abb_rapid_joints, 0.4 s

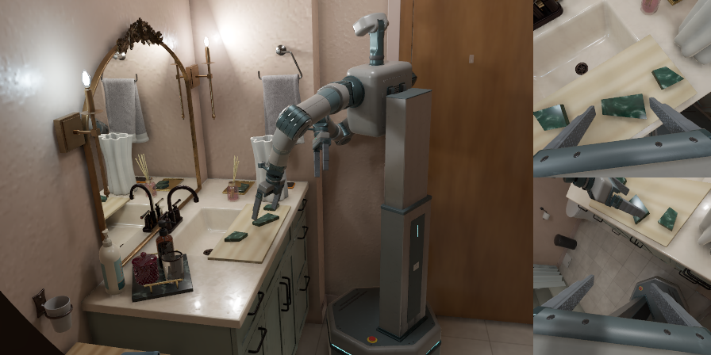R joints 44 -10 -83 120 -120 90 60, 169 252 185, -35 41 -84, 75 -42 -52, 128. L joints 84 110 -137 132 -152 38 58, 251 541 62, 34 4 -94, 13 -99 0, 125. Torso joints 926. Base. Camera -1255 1882 958, 70 -63 -34, -69 -72 -6
T_ROB_R: MoveAbsJ [43.6,-9.6,-83.1,119.7,-119.7,90.0,59.8], vmax, fine, tool0;
T_ROB_R: g_MoveTo 128.0;
T_ROB_L: MoveAbsJ [83.6,110.3,-136.8,131.7,-151.6,38.5,57.9], vmax, fine, tool0;
T_ROB_L: g_MoveTo 124.7;
Set_torso [925.9];
Set_base [0.0,0.0,0.0];

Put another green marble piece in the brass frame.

T_ROB_L: MoveAbsJ [88.1,108.2,-144.6,129.2,-156.9,37.2,62.8], vmax, fine, tool0;
Set_base [-0.1,0.0,0.0];
